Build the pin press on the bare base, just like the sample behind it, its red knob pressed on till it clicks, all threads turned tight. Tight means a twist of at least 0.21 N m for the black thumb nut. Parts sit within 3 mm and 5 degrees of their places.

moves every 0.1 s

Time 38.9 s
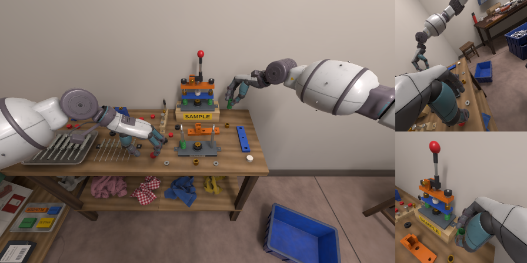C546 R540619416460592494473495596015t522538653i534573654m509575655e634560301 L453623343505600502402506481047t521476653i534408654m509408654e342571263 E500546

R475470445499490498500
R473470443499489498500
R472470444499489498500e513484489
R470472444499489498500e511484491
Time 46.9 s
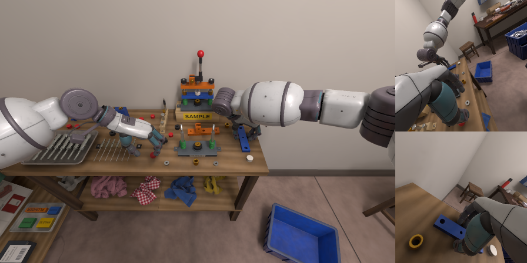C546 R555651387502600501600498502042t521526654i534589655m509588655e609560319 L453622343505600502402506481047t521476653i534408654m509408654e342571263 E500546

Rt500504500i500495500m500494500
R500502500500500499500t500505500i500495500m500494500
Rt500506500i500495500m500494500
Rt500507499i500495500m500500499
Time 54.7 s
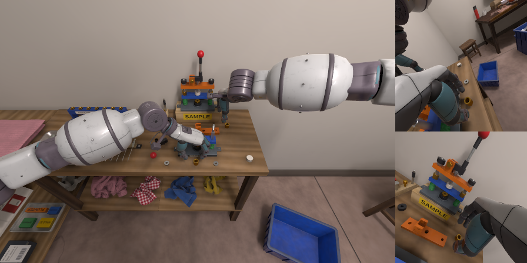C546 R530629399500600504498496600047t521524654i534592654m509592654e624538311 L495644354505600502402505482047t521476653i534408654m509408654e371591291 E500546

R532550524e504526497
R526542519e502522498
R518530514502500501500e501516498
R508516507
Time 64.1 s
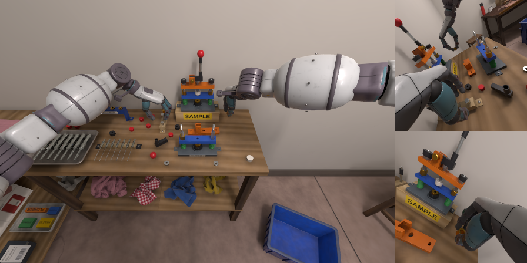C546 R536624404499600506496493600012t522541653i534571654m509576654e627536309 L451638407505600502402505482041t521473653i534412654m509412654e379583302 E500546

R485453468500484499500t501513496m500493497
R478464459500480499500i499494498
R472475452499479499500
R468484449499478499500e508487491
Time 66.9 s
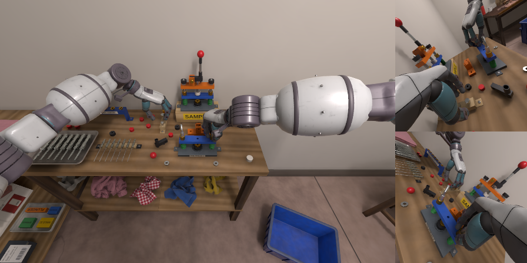C546 R515632369499600507449493586012t521540653i534571654m509576654e631541305 L451638408505600502402505482041t521473653i534412654m509412654e379582303 E500546

hold
Rt501507498i499498499m499496498 L503508498t500498500i500501500m500501500
R500501500t500502500i500499500m500498500 L505516495t500495500i500504500m500504500
Rt500499500i500501500m501500500 L505519495i500504500m500504500
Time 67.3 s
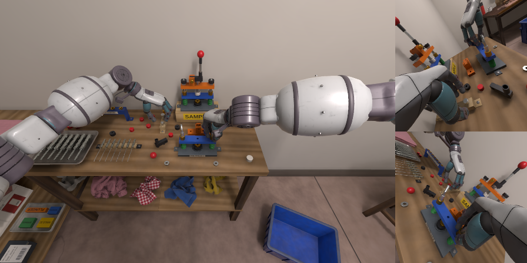C546 R515632369499600507449493586013t521540653i534571654m509576655e631541305 L452641407505600502402505482037t522471653i534413654m509413654e379584302 E500546

Rm500501500 L502514498t500496500i500504500m500504500
Rt500499500i500501500 L500508500t500497500i500504500m500504500
R500500500i500501500m500501500 Lt500497500i500504500m500504500
Rt500497500i500503500m500503500 Lt500497500i500505500m500504500
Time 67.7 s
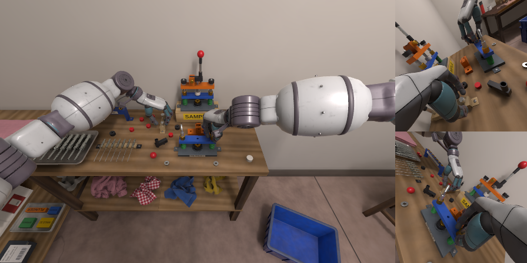C546 R515632369499600507449493586016t521538654i534572655m509577655e631541305 L452645406505600502402505482027t522466653i534419654m509419654e380586301 E500546

R500497500t500493500i500510500m500507500 Lt500497500i500505500m500504500
R500486500t500491500i500513500m500510500 Lt500497500i500505500m500504500
R502472501t500490500i500513500m500510500 Lt499496500i500505500m500504500
R509463503t500490500i500511500m500510500 Li500505500m500504500
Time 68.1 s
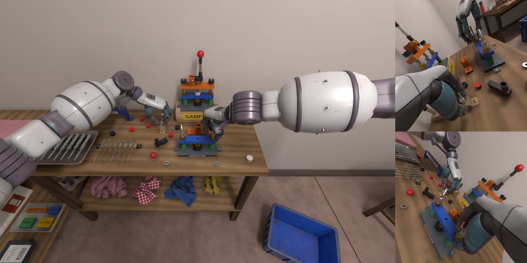C546 R515627369499600508449493586037t521529654i534586654m509588655e632538305 L452645406505600502402505482018t522462653i534425655m509424654e380586301 E500546

R518464504499500500500i500508500m500507500e514475486 Lt500496500i500505500m500505500
R529476506e517480482 Lt500496500i500505500m500505500
R537492506498500500500 Lt500496500i499505500m500505500
R541511499 Lt500496500i499502500m500499500
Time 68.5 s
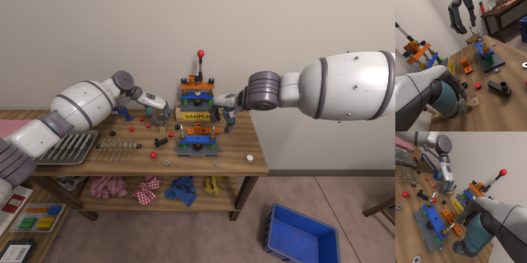C546 R525617371499600506449494586051t521522654i534593654m509595655e639530298 L452644406505600502402505482008t521458653i534430655m509429655e380586302 E500546

R542522490498500501500 Lt500500499m500501500
R543534481 Lt500496499i499503499m500503499
R545540476499500501500e528517464 Lt501493498i499506498m499506498
R545545474498500500500
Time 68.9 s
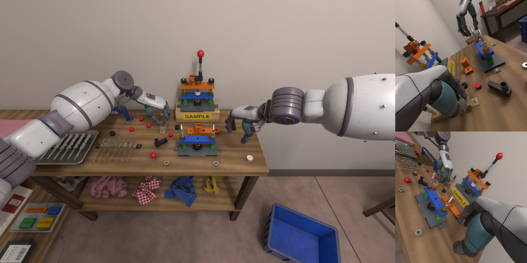C546 R543628365498600505449495586051t521522654i534594654m509595655e650536285 L452644406505600502402505482006t521457653i534431655m509429655e380586301 E500546

R543543476498500500500
R536536480 Lm500503498
R527526485
R514513493 L500500500t500494498
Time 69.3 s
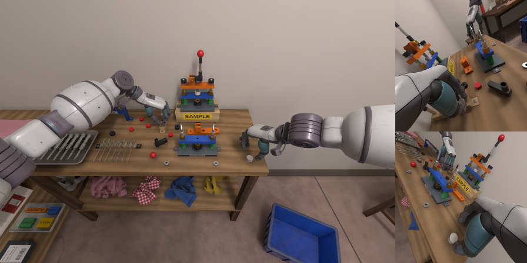C546 R557643356498600503449496586051t521522654i534594654m509595655e658542272 L452644406505600502402505482006t522456653i534431655m509430654e379586301 E500546

R504505498
hold
hold
R500500500
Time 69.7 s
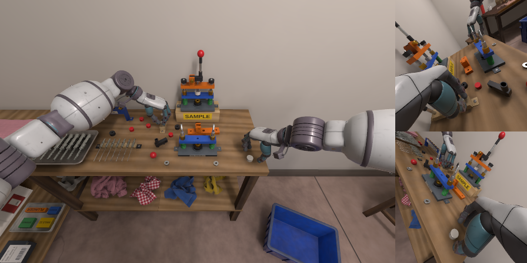C546 R559644356498600503449497586051t521522654i534594654m509595655e659543272 L452644406505600502402505482005t521456653i534431655m509430654e380586301 E500546

L500497500
L500491500
L500484500
L500480500e496490501
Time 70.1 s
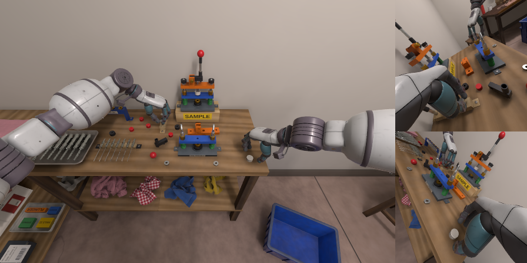C546 R559644356498600503449497586051t521522654i534594654m509595655e659543272 L452642406505600502402505482005t521457653i534432655m509430654e379585301 E500546

L505477496500498499500e493489499
L511475491500495499500
L520472482500490500500
L529465475500484500500t501492498
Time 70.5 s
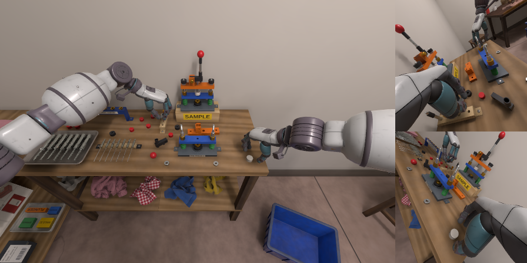C546 R559645356498600503449497586051t521522654i534594654m509595655e658543272 L456632403505600503403506475005t521457653i534432655m509430654e375581300 E500546

L536460469500480500500t501491498i499505498m500504499
L539460467500477499500t501490497i499506497
L541465467500475499500i499506498
L543470467500474499500
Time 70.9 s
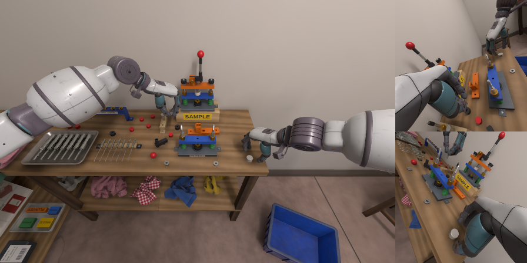C546 R559645356498600503449497586051t521522654i534594654m509595655e658543272 L472616391504600505416506447005t521456652i534432654m509430655e368576296 E500546

L544480468500475499500
L544491470500477499500
L542507472500480499500e518512511
L539523474500482499500
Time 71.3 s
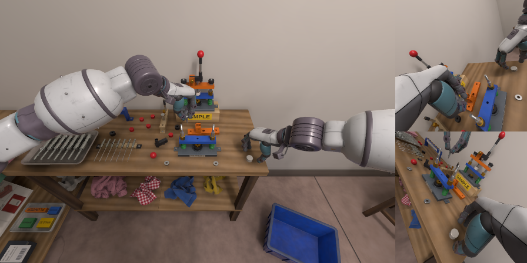C546 R559645356498600503449497586051t521522654i534594654m509595655e658543272 L489611379503600507437507423004t521455652i534432655m509430655e372578299 E500546

L531532479500485500500
L519532486500490500500
L508523494500494500500
hold
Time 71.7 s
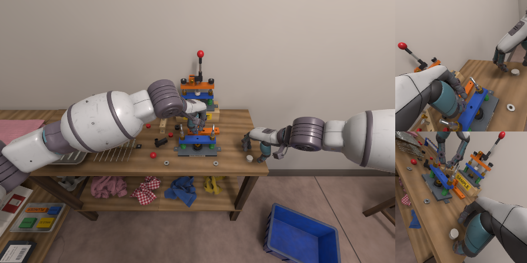C546 R558645356498600503449497586051t521522654i534594654m509595655e658543272 L498623372503600507450508414004t521455652i534432655m509430655e378587300 E500546

L500503499
hold
hold
L500503499498500501500m500505498
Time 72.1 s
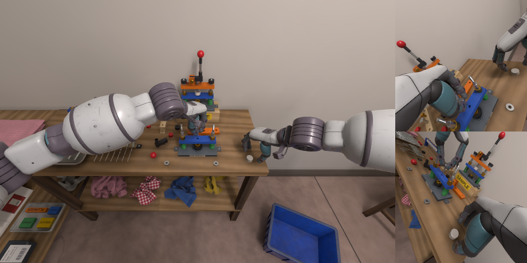C546 R559645356498600503449497586051t521522654i534594654m509595655e658543272 L499624372503600507451508413004t521455652i534432655m509430655e378587300 E500546

L500505499496500502500
L500507499
L501508500498500501500
L500512499
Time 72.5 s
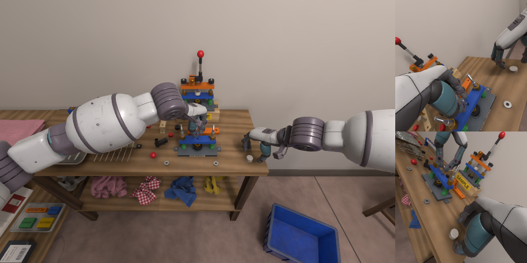C546 R559645356498600503449497586051t521522654i534594654m509595655e658543272 L498626371501600503451503413004t521456652i534432655m509430655e379588300 E500546

L500513500e500503499
L500514500
L500513500
L500509500
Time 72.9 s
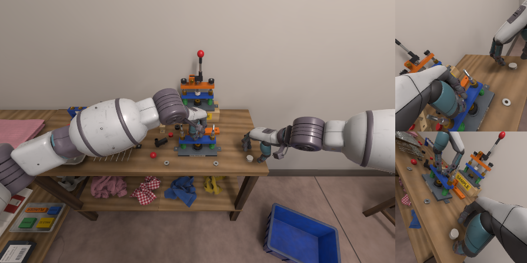C546 R559644356498600503449497586051t521522654i534594654m509595655e658543272 L499631371500600503450503413004t521456652i534432655m509430655e380589300 E500546

hold
hold
hold
R497496500 Lt501496499i499503499m500503499
R495491500 L500502500t500501500i500501500m500501500
